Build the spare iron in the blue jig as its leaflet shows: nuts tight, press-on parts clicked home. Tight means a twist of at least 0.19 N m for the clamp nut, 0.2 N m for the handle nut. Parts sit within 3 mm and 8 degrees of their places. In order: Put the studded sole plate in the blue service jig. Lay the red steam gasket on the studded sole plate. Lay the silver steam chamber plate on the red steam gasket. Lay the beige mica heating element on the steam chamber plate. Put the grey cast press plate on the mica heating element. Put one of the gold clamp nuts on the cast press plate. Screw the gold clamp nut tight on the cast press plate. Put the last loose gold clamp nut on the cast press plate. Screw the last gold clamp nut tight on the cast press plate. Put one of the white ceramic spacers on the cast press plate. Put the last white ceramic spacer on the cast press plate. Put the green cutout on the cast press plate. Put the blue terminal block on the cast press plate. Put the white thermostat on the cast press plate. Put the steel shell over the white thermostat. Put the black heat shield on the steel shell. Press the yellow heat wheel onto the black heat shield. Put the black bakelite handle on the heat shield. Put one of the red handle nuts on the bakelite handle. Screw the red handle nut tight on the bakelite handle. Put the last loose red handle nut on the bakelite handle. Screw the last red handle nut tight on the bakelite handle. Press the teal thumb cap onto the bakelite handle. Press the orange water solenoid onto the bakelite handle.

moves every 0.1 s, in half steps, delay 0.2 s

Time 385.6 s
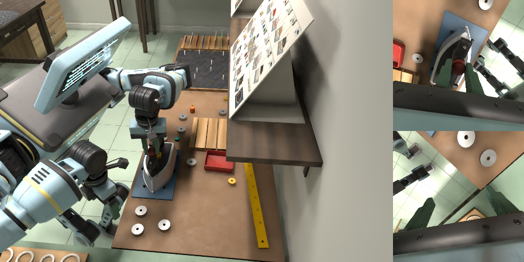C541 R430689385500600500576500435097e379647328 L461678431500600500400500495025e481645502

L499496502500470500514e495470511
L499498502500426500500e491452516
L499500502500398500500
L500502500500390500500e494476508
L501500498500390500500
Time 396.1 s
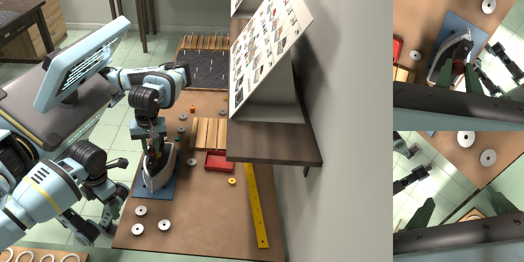C541 R429689385500600500576500435097e379647328 L461678431500600499400500493025e481644502

L500500504502456501514e494462515
L500500504502410501500
L500500504500390500500e494470510
L500502500500390500500
L501498498500390500500e493476506
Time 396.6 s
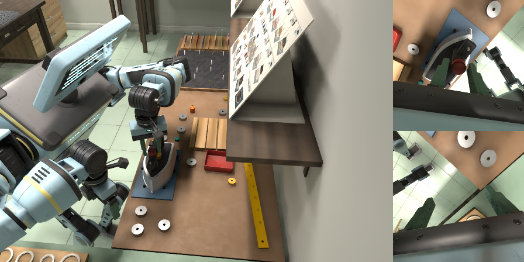C541 R430689385500600500576500435097e379646328 L461678431500600500412500453039e480638505

L500498500500390500500
L499500502500392500500e492472510
L500500500500394500500
L500500500500392500500e497490503
L498500499499392502500
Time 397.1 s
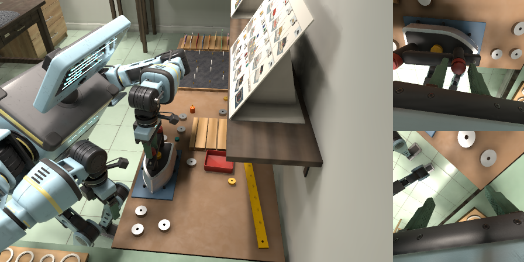C541 R430689385500600500576500435097e379646328 L461678431500600500495500400039e478631506

L500500500500392500500e492480503
L500500500500390500500
L498500499500390500500e488472504
L500500500500390500500
L500500500500390500500e484468502
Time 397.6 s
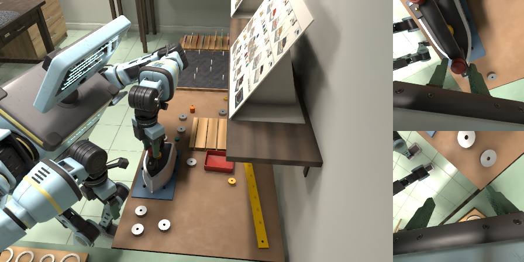C541 R430689385500600500576500435097e379647328 L461678431500600500588500453039e476626507

L500500500499390502500
L500500500499390502500
L500500500500390500500e482470501
L500500500500390500500
L498500499500388500500e478466500
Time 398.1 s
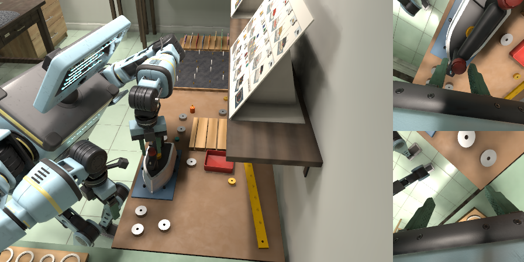C541 R430689385500600500576500435097e379647328 L461678431500600499590500543039e472619508

L500500500500388500500
L500500500500390500500e475466498
L500500500499394502500
L500500500500402500461e496494500
L500500500500462500500e532542502
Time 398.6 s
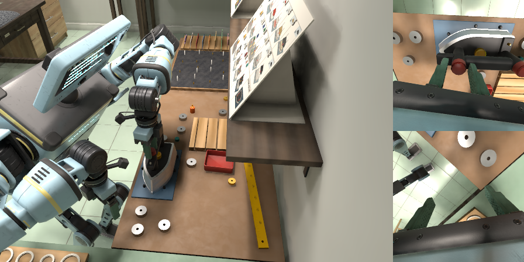C541 R430690385500600500576500435097e379646328 L461678431500600500509500600039e466610507

L500500500500548500500e559588503
L503500499500598500500e552586500
L503500499500610500500
L503500499500612500500
L503500499500614500500e512528496
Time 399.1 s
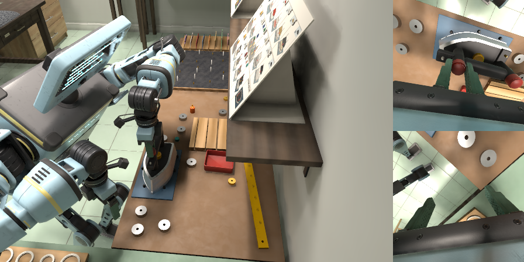C541 R430689385500600500576500435097e379647328 L461678431500600500525500597025e475626507

L502500496500614500500
L502500496500612500500e509522495
L502500496500610500500e503510497
L502500496500610500500
L500500496500610500500e506518496
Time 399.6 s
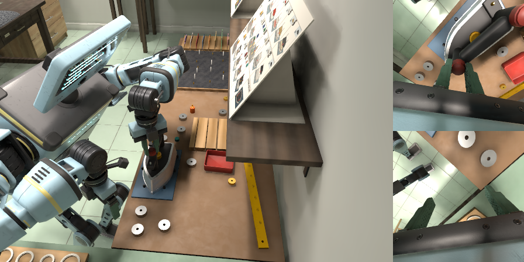C541 R430689385500600500576500435097e379646328 L461678432500600500596500528025e478632506

L500500496500612500500
L498500495500612500500
L497498497500612500500e505520493
L497498497500614500500
L497498497500614500500e503516493
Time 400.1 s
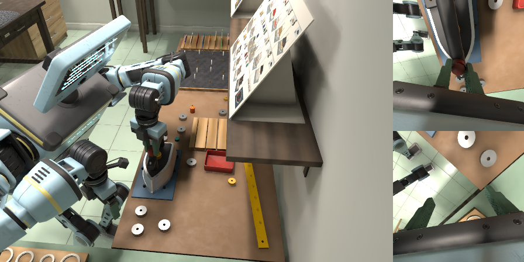C541 R430689385500600500576500435097e379647328 L462678432500600500575500433025e480638505

L496498498500612500500
L496498498500614500500
L496498498500614500500e503518493
L496498500500614500500
L496498500500612500500e502510496
